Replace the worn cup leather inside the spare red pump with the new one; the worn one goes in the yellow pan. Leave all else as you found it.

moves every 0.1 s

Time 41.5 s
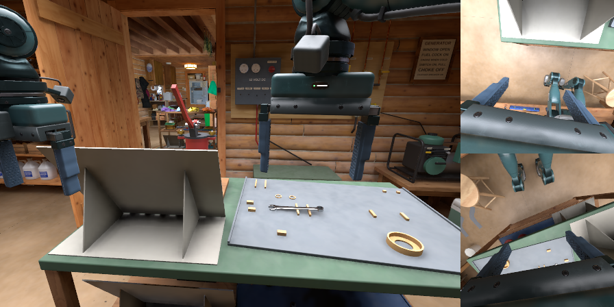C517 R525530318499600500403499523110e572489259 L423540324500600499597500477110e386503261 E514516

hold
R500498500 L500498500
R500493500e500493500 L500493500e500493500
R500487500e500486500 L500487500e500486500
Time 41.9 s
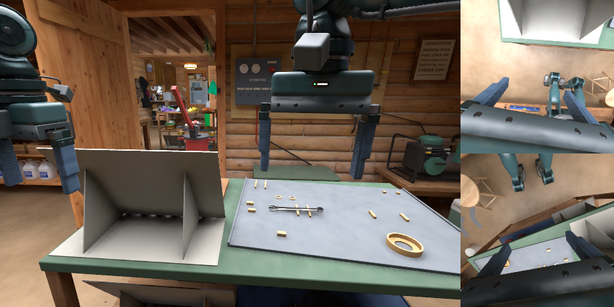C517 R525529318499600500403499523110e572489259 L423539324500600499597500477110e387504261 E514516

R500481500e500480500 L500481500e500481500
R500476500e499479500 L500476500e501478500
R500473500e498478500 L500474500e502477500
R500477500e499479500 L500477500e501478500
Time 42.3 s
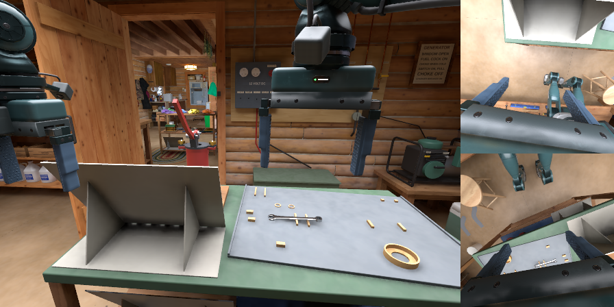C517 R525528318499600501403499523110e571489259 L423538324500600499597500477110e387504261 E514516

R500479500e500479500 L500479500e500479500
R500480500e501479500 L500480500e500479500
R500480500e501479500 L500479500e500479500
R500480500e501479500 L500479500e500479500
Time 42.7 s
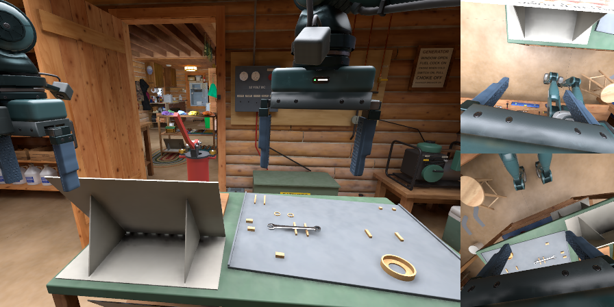C517 R525528318499600501403499523110e571488259 L423538324500600499597500477110e387503261 E514516

R500478500e500479500 L500478500e500479500
R500479500e500479500 L500480500e500479500
R500479500e500479500 L500479500e500479500
R500479500e500479500 L500479500e500479500
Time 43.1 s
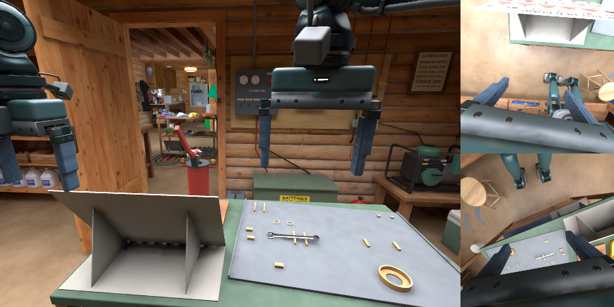C517 R525528318499600500403499523110e571490259 L423538324500600499597500477110e387504261 E514516

R500480500e500479500 L500480500e500480500
R500483500e501480500 L500483500e499481500
R500487500e502481500 L500487500e498484500
R500494500e502489500 Le498491500
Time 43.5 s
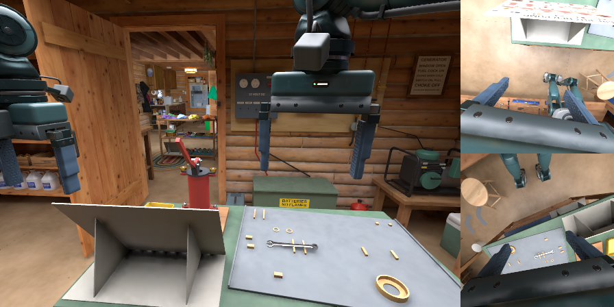C517 R525530318499600500403499523110e571489259 L423540324500600499597500477110e387504261 E514516

hold
L500500500
hold
hold
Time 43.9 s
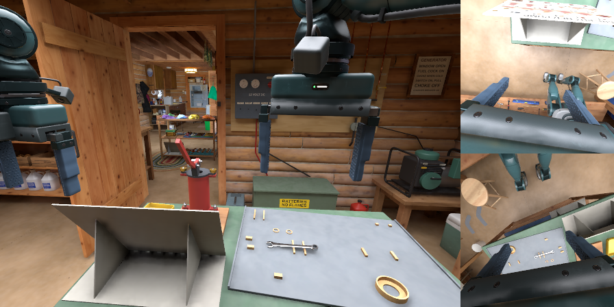C517 R525530318499600500403499523110e572489259 L423540324500600499597500477110e386504261 E514516

L500499500 E499501
R500499500 E486510
E459529
E430549
E412562
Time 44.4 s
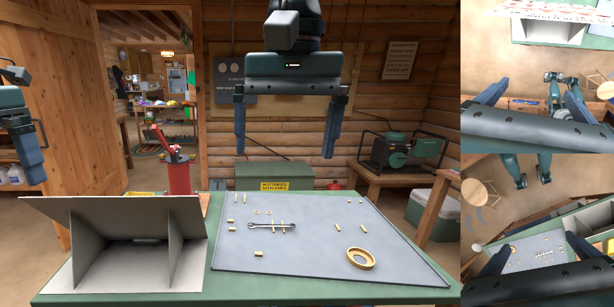C522 R513527321499600500400499509110e566486269 L410537313500600499600500490110e382501246 E506522

E415560
E440543
hold
hold
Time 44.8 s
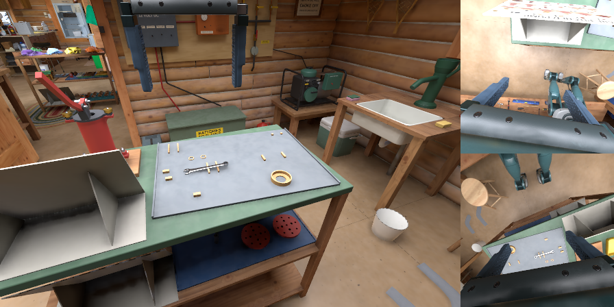C534 R484522321499600500402499480110e550481287 L388532284500600499598500519110e381496212 E489534

hold
hold
hold
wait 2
B506497507
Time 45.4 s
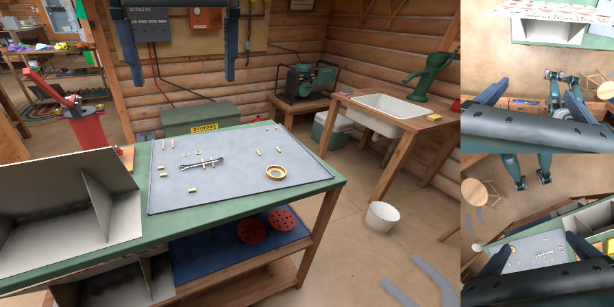C535 R482522321499600500402499479110e549481288 L388532282500600499598500521110e381495210 E489534

B519490521
B534483537
B543478548
B545477550
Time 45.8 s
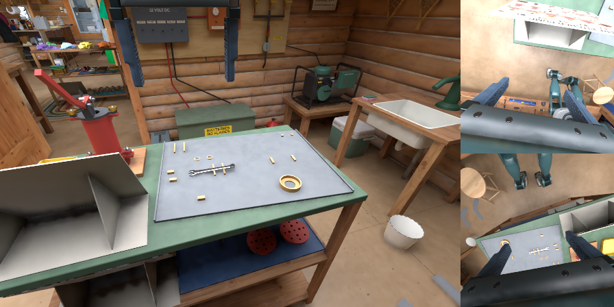C535 R482522321499600500402499479110e549481292 L388532282500600499598500521110e382496211 E489534

B540480545
B528486532
B513494515
hold
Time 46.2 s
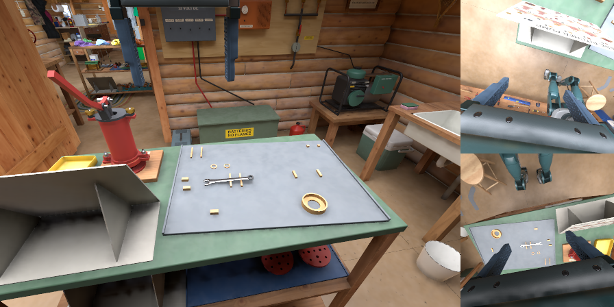C535 R482522321499600500402499479110e549480287 L388532282500600499598500521110e381495209 E489535

hold
hold
hold
hold
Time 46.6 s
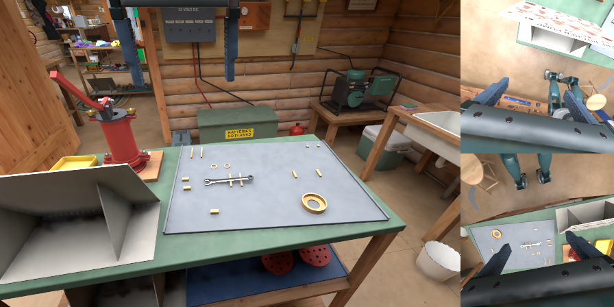C535 R482522321499600500402499479110e549480288 L388532282500600499598500521110e381495210 E489534

hold
hold
hold
R514504507500509500484
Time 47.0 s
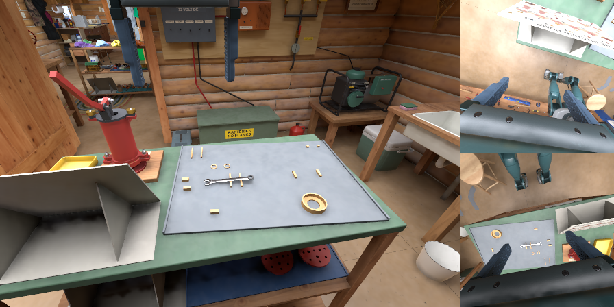C535 R482522321499600500402499479110e549481288 L388532282500600499598500521110e381495210 E489534

R530509514500519500500
R541512519500526500500e531499498
R545513521500530500500
R546513521500532500500e535507502
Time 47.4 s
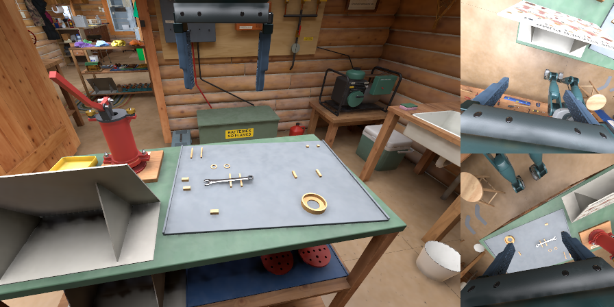C535 R498527329499600500401499514094e561481288 L388532282500600499598500521110e381495210 E489534

R547513522500532500500e535510504
R547515522500532500500e534514506
R546517521500532500500e533517507
R544521520500531499500e531518507
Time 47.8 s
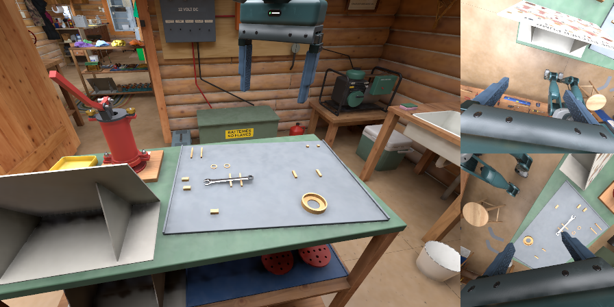C535 R518533338499600500419499558094e576486290 L388531282500600499598500521110e381495210 E489534

R542524521500531499500e529519506
R540528519500532500500e528521506
R538532518500532500500e527525507
R535536516500531499500e525527508
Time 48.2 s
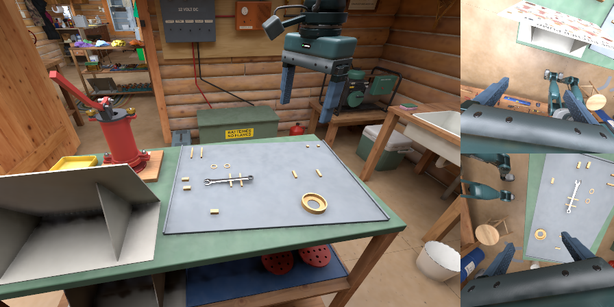C535 R535545347499600500454500589094e589496293 L388532282500600499598500521110e381495210 E489534

R531540515500532499500e523528507
R527543514500532500500e521529506
R524545512500532500500e519530506
R521547510500532500500e516528505
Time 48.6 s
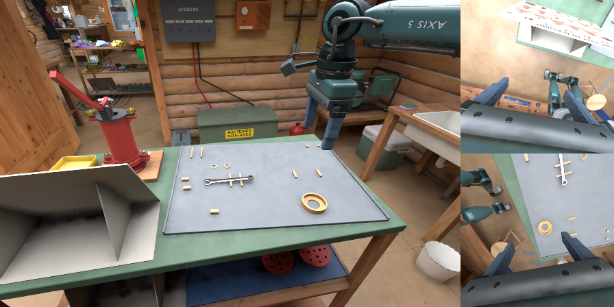C535 R547563353499600500499500600094e598508296 L388532282500600499598500521110e381495210 E489534

R518550508500532499500e513528505
R515551507500531499500e511527504
R514550507501531500500
R514550507501532500500e506524505
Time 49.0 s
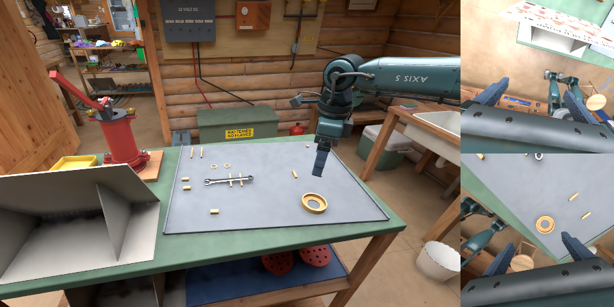C535 R554585356500600500545500589094e602519298 L388532282500600499598500521110e381495210 E489534

R514551507500532500500e505525505
R513551507500532500500
R513549507501531500500
R510540505501528499500e501522504
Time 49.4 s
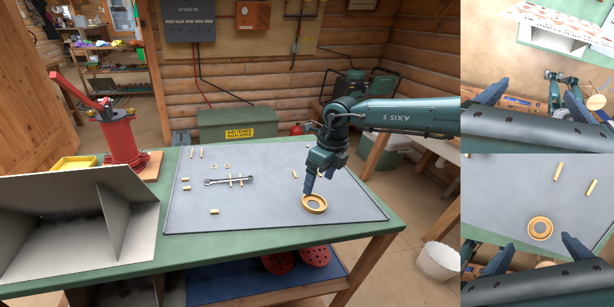C535 R560607359500600500581500559094e603529301 L388532282500600499598500521110e381495210 E489534

R508530504500523499500
R505516502500513500500
hold
hold
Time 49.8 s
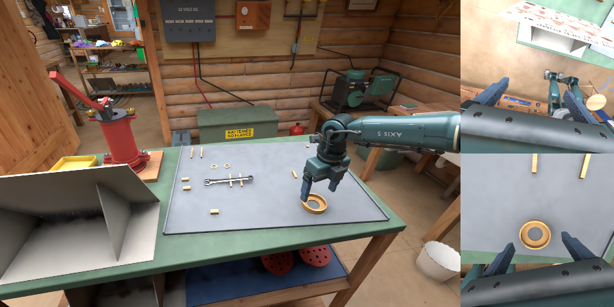C535 R562615360500600499592500540094e603534302 L388532282500600499598500521110e381495210 E489534

hold
hold
R497511499500500500492
R496522497
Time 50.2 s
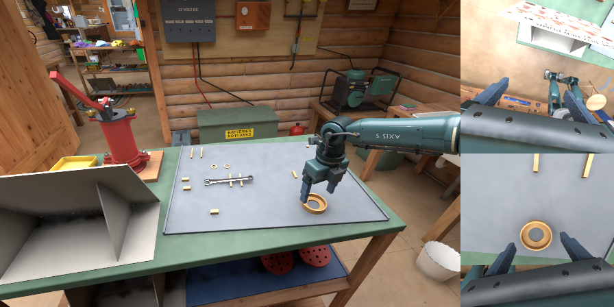C535 R562618359500600500591500540086e603535302 L388532282500600499598500521110e381495210 E489534

R497525498
R499519500
R500511500
hold
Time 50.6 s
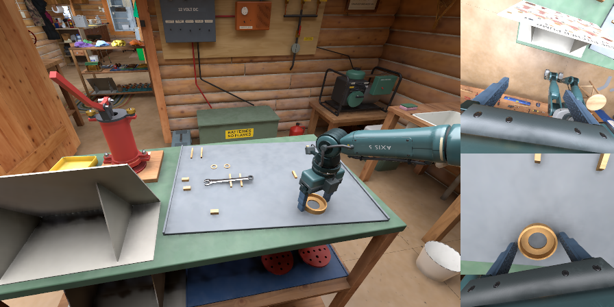C535 R561625359500600500591500541086e601538304 L388532282500600499598500521110e381495210 E489534

hold
hold
R500500500500500500478
hold
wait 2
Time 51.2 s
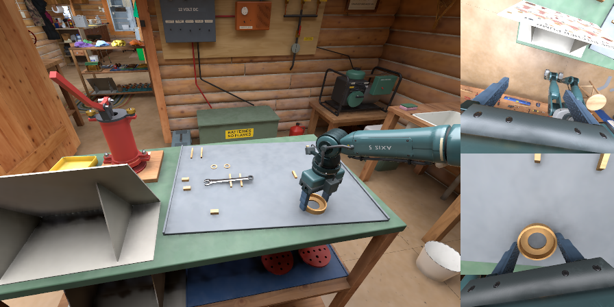C535 R561625359500600500591500541072e602538304 L388532282500600499598500521110e381495210 E489534

hold
hold
R500490500
R500474499500500500504
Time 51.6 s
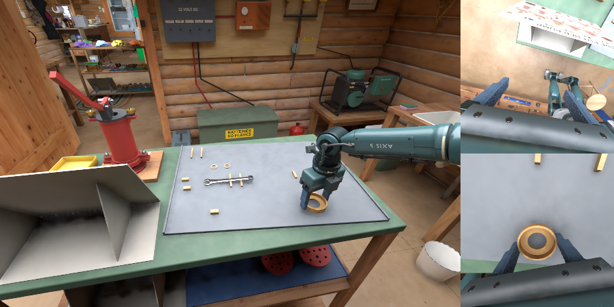C535 R561622359500600500591500541071e602537303 L388532282500600499598500521110e381495210 E489534

R498458497
R496450494e507480491
R491449489500500500500e506478490
R486452482
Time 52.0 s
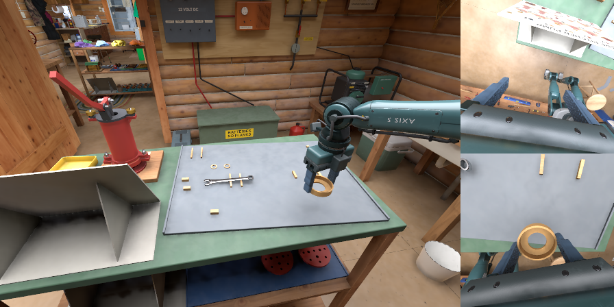C535 R559601355500600500591500540071e605529299 L388532282500600499598500521110e381495210 E489534

R481455476
R479457473
R477459471
R477460471
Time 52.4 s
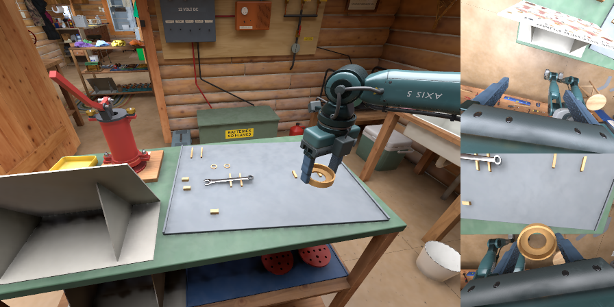C535 R549582344500600500591500540071e607523295 L388532282500600499598500521110e381495210 E489534

R477460471e496481496
R476459471e494479496
R476459471e492479497
R477459471
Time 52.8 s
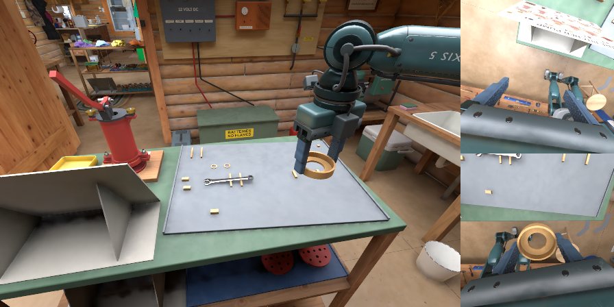C535 R540565331500600500591500540071e605515293 L388532282500600499598500521110e382495210 E489534

R479463474500500500500
R483471479
R489482487
R495492494
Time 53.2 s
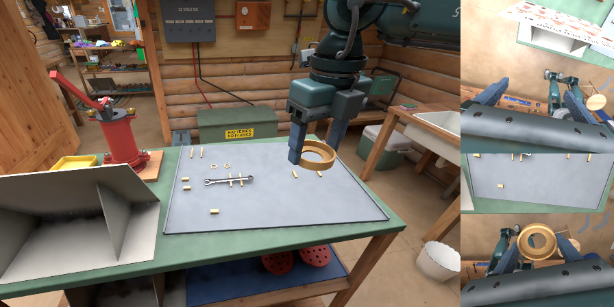C535 R533554323500600500591500540071e602508293 L388532282500600499598500521110e382495210 E489534

hold
hold
hold
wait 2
B500502500
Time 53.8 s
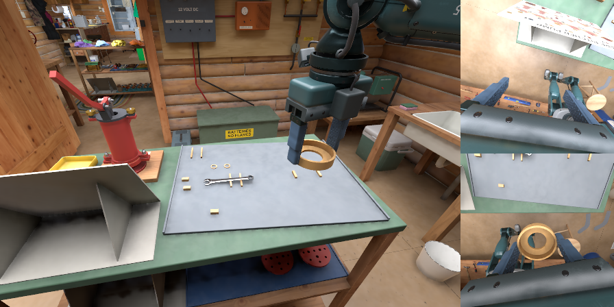C535 R533554323500600500591500540071e602508293 L388532282500600499598500521110e381495210 E489534

B500504500
B500506501
B501508501
B501510501
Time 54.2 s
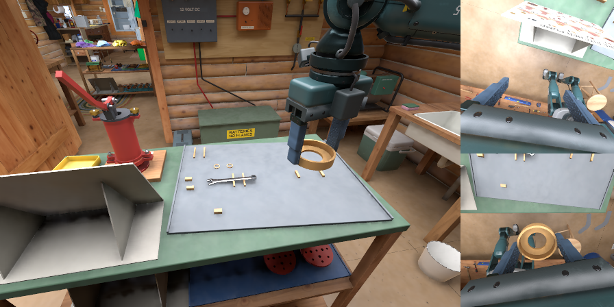C535 R533554323500600500591500540071e602508293 L388531282500600499598500521110e382495210 E489534

B501513501
B501515502
B502516502
B502517502
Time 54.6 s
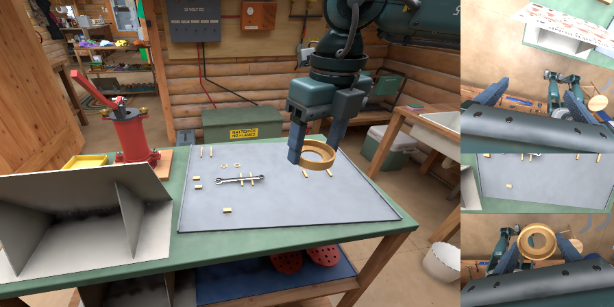C535 R533554323500600500591500540071e603508293 L388532282500600499598500521110e382495210 E489534

B502520502
B501522503
B502523503
B502525503
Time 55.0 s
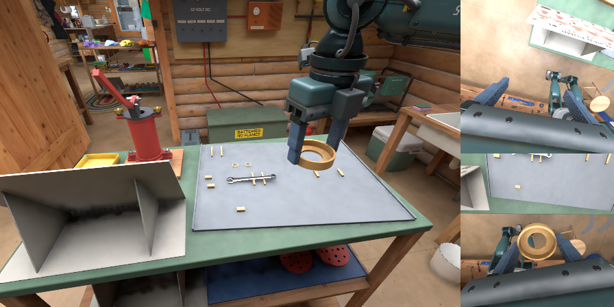C535 R533554323500600500591500540071e603508293 L388532282500600499598500521110e383495211 E489534

B502527503
B502528504
B503530504
B503531504
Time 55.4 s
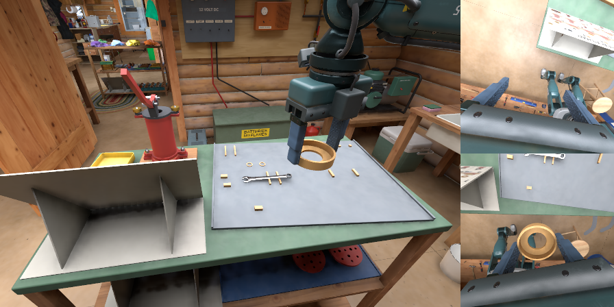C535 R533554323500600500591500540071e602508293 L388532282500600499598500521110e381495210 E489534

B503533504
B503534504
B503535504
B503536504
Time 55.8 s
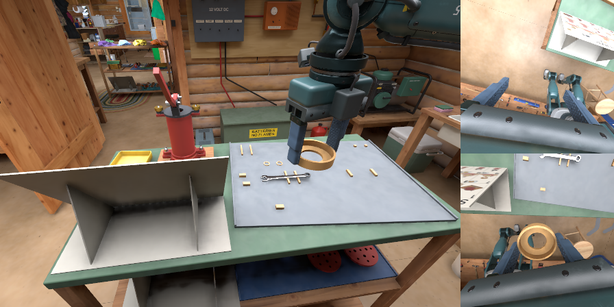C535 R533554323500600500591500540071e604508293 L388532282500600499598500521110e383495211 E489534

B503537504
B503538504
B503538505
B503539505
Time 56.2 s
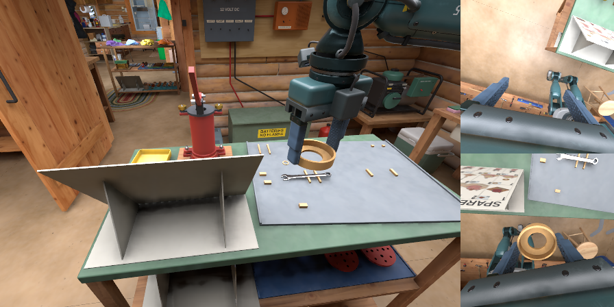C535 R533554323500600500591500540071e604508293 L388532282500600499598500521110e384495211 E489534

B503540505
B504541505
B504541505
B504541505
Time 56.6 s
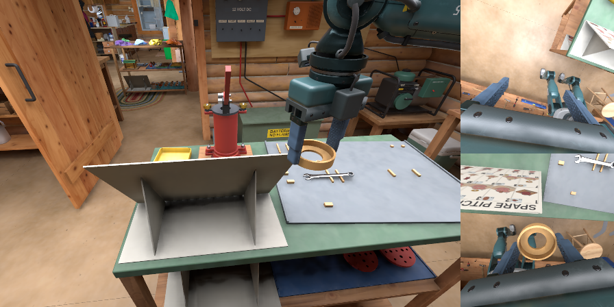C535 R533554323500600500591500540071e604508293 L388532282500600499598500521110e384495211 E489534

B503541505
B503541505
B503541505
B504541505
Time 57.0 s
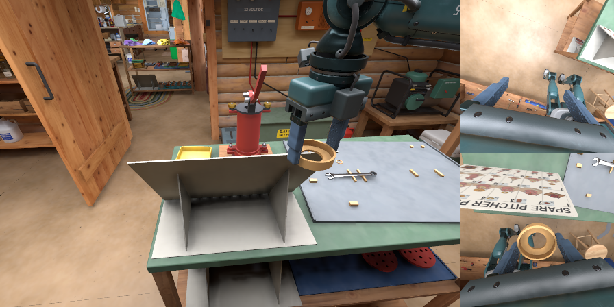C535 R533554323500600500591500540071e604508293 L388532282500600499598500521110e384495211 E489534

B504541505
B504541504
B503541504
B503540505
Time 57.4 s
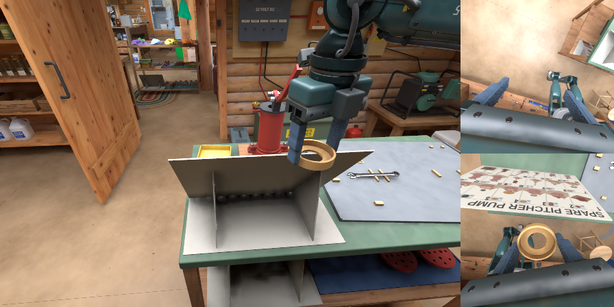C535 R533554323500600500591500540071e604508293 L388532282500600499598500521110e384495211 E489534

B503539505
B503538505
B503537504
B503536504
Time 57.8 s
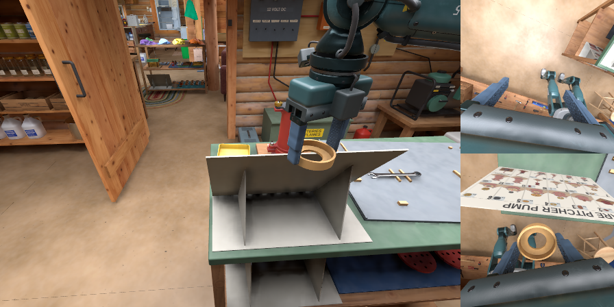C535 R533554323500600500591500540071e604508293 L388532282500600499598500521110e383495211 E489534

B503536504
B503535505
B503533504
B503532504
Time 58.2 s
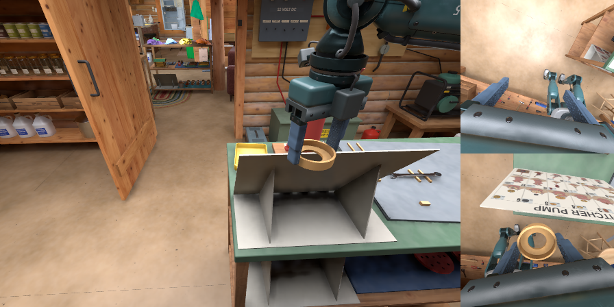C535 R533554323500600500591500540071e602508293 L388532282500600499598500521110e382495210 E489534

B503530503
B502529504
B502528503
B502526503
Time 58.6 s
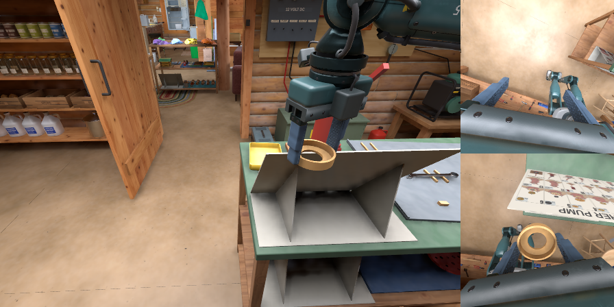C535 R533554323500600500591500540071e603508293 L388532282500600499598500521110e383495210 E489534

B502524503
B502522503
B502521502
B502519502
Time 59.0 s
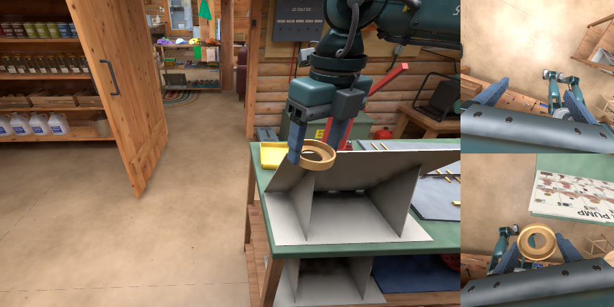C535 R533554323500600500591500540071e602508293 L388532282500600499598500521110e382495210 E489534

B502517502
B501515502
B501513502
B501511502
